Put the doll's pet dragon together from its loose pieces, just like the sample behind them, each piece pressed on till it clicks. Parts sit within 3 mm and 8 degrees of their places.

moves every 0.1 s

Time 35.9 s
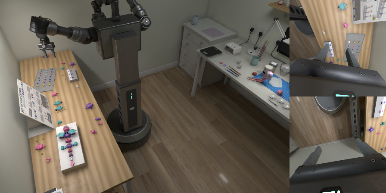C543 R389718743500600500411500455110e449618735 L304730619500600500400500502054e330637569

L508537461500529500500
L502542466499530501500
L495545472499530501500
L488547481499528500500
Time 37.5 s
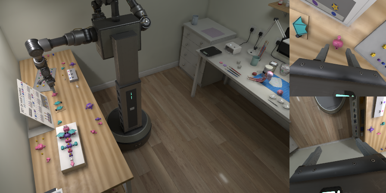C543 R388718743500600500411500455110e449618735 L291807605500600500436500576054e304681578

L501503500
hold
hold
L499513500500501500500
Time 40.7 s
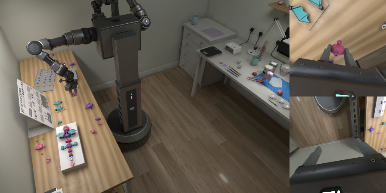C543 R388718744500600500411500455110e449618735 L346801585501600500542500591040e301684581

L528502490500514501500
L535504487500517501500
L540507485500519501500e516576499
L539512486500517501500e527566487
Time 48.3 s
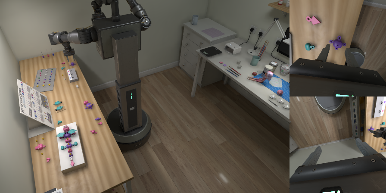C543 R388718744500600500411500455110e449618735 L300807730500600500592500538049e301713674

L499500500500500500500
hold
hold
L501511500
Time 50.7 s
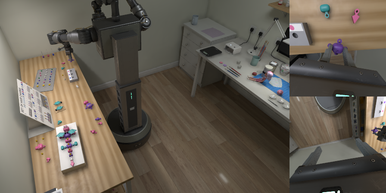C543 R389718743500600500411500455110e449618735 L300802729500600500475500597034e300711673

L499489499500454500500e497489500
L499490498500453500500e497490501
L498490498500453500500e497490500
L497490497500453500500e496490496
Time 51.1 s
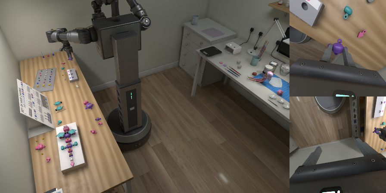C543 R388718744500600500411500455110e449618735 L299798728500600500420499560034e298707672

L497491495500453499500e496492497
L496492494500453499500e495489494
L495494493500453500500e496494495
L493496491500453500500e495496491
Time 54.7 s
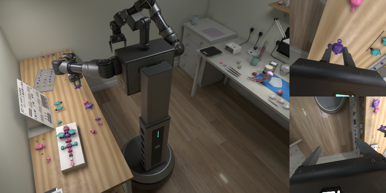C543 R446718629500600500411500454110e504618624 L350795606500600500428500431034e351704553

B450500500
B455500500
B461500501
B467500501
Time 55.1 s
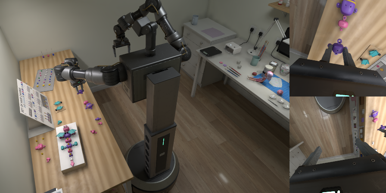C543 R454718613500600500411500454110e513618607 L359795589500600500428500431034e360704535

B475500500
B482500500
B490500500
hold
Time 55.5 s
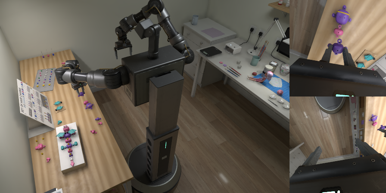C543 R457718607500600500411500454110e517618600 L362795583500600500428500431034e364704527

hold
hold
hold
hold
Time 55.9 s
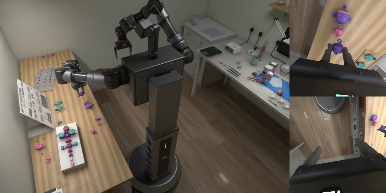C543 R457718608500600500411500454110e517618599 L362796583500600500428500431034e364704527

hold
hold
hold
L500506502
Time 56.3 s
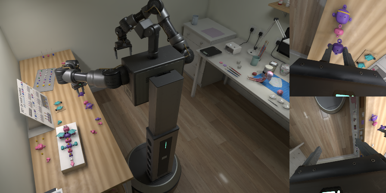C543 R457718607500600500411500454110e517618599 L362796583500600500428500431034e364704527

L500512502
L500515502
L499515503
L499516504500501500500
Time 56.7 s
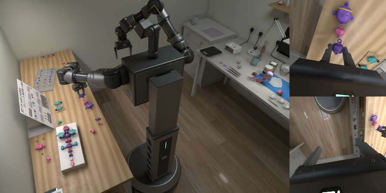C543 R457718607500600500411500454110e517618600 L361802585500600500428500431034e365707530

L500516503
L500514503
L500513502
L500508501
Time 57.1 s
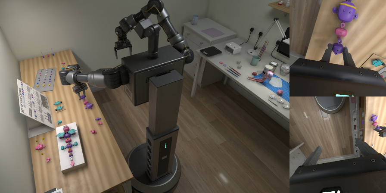C543 R457718607500600500411500454110e517618600 L361808586500600500427500431034e367711532

hold
hold
hold
L500505500500501500500
L500510500
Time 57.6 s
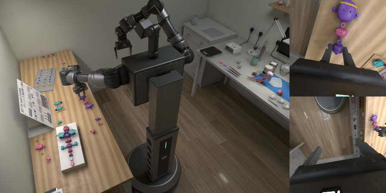C543 R457718607500600500411500454110e517618600 L361809586500600500427500432034e368712533

L500512500500501500500
L500510500
L500508500
L501506500
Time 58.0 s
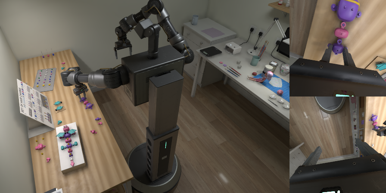C543 R457718607500600500411500454110e517618600 L361814586500600500426500432034e369715534

L501504500
L500503500
L500504500
L500505500
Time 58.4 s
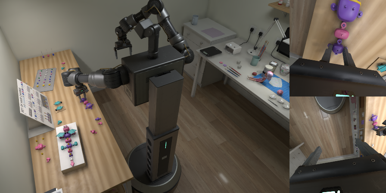C543 R457718607500600500411500454110e517618600 L361815586500600500426500432034e370716534

L500505500
L501505500
L501506500
hold
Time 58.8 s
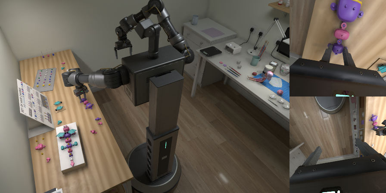C543 R457718607500600500411500454110e517618600 L361816586500600500426500432034e370716534

L500503500
L500500500
L500498500
L500496500
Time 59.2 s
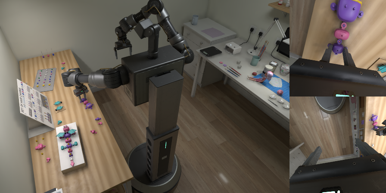C543 R457718608500600500411500454110e517618600 L361816586500600500426500432034e370716534

L501495500
hold
hold
hold
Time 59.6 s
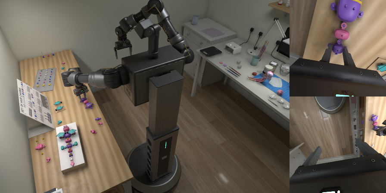C543 R457718607500600500411500454110e517618600 L361815586500600500426500432034e370716534

L500502500
L500504500
hold
L500501500500500500510
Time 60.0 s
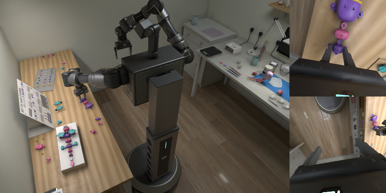C543 R457718607500600500411500454110e517618600 L361816586500600500426500432034e370716534

L500500500500500500509
hold
hold
L501498500
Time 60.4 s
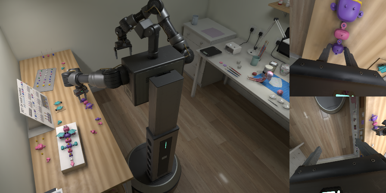C543 R457718607500600500411500454110e517618600 L361816586500600500426500432044e370716534

L501488500
L499476497500499500500
L494466487500496500500e485478482
L490465475500494500500e482477471
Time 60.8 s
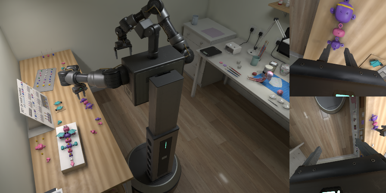C543 R457718608500600500411500454110e517618600 L360806583500600500429500430043e366711530

L485471463500492500500e481479461
L482480455500490499511e484487454
L480488450500489499500e487491451
L479492449500488500500e490491453
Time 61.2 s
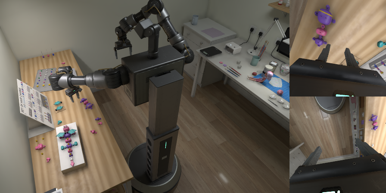C543 R457718607500600500411500454110e517618600 L352798564500600500439500420053e360705511

L480496449499487500500
L479497449499486499500
L479497450500486499500
L479498450500486500500
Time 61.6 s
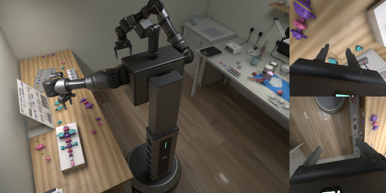C543 R457718607500600500411500454110e517618600 L343797543500600500457500410054e358701493

L480499449500485500500
L480499449500485500500
L479499449500484500500
L479499450500485500500
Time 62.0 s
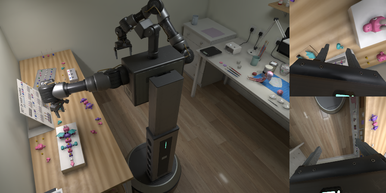C543 R457718607500600500411500454110e517618600 L334796521500600500478500402054e359698476

L479500450500485500500
L480501450500485500500
L480501449500486500500
L479502449500486501500
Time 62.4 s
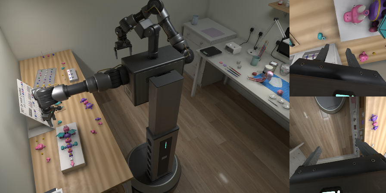C543 R457718607500600500411500454110e517618600 L327797502501600500497500400054e362694465

L479502450500487501500
L479503449499487500500
L479505449500488500500
L480507450500489500500
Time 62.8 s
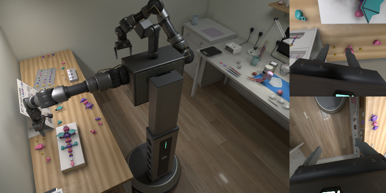C543 R457718607500600500411500454110e517618600 L317799478501600500517500402054e364693460

L481510454500491500500
L484514461500493500500
L490515473499495501500
L495515486499497501500
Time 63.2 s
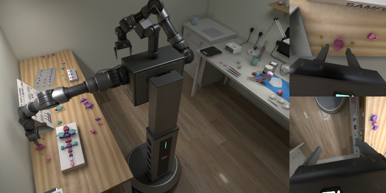C543 R457718607500600500411500454110e517618600 L311805464500600500527500404054e363698462

L498509495
hold
hold
hold
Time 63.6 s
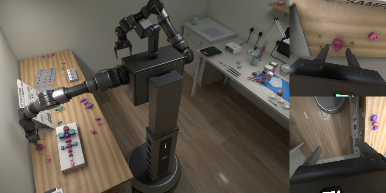C543 R457718607500600500411500454110e517618599 L311806463500600500527500404054e363699463

hold
L500514500
L501527500
L501530501
